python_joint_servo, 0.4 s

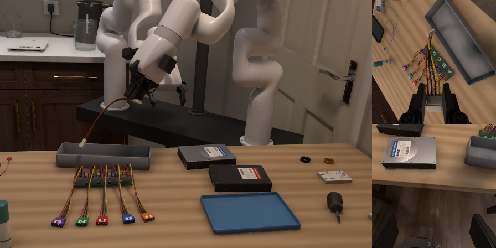R joints 151 13 -88 149 18 -14 4, 348 107 112, 52 51 -68, 70 -71 0, 89. L joints -39 -8 56 125 22 26 -98, 595 151 213, 52 -23 -82, -83 11 -55, 22. Camera 1440 737 530, -83 -43 -36, -48 88 6
right.servo_j([2.637, 0.230, -1.535, 2.593, 0.319, -0.242, 0.076])
right.gripper.move(0.089)
left.servo_j([-0.684, -0.146, 0.979, 2.183, 0.386, 0.459, -1.715])
left.gripper.move(0.022)

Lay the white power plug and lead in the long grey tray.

right.servo_j([2.640, 0.231, -1.536, 2.593, 0.320, -0.242, 0.076])
left.servo_j([-0.783, 0.058, 1.186, 2.041, -0.113, 0.674, -1.288])
left.gripper.move(0.000)
